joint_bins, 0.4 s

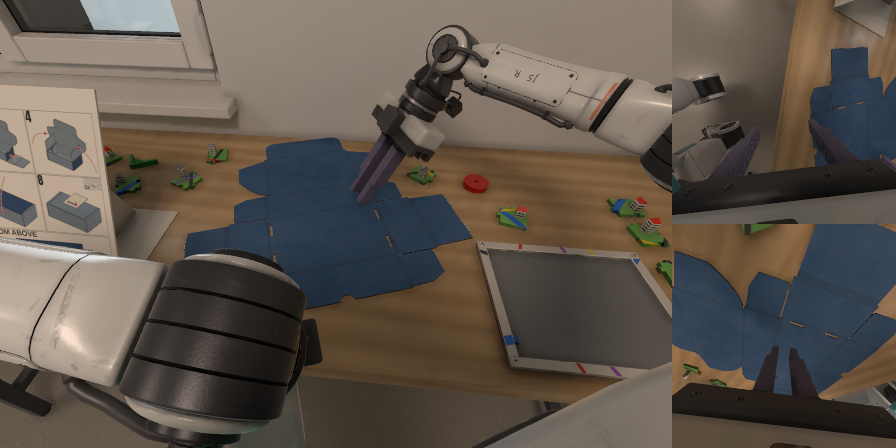R joints 83 51 -80 75 -71 79 -69, 558 -246 59, 6 47 -88, -100 0 -6, 20. L joints 96 7 -91 128 -104 94 22, 307 -21 67, 34 -5 -94, 93 -14 34, 90. Torso joints 252. Base. Camera 145 -30 443, 65 -26 -71, -37 -93 0

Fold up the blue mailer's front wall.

115 122 127 133 150 95 152 40 128 128 129 128 129 128 128 179 127 128 128 128
